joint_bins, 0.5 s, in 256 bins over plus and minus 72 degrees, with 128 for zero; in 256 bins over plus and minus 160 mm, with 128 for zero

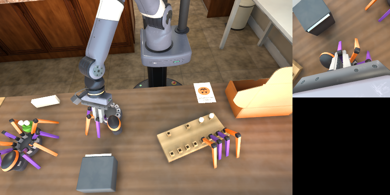R joints 34 44 86 13 28 -25, 533 -287 99, 37 -12 -92, -32 -95 -1, 12. Torso joints 511. Base. Camera 876 -65 687, -59 -3 -80, 4 100 -7

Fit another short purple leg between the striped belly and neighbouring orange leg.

128 128 128 128 128 129 0 128 128 128 128
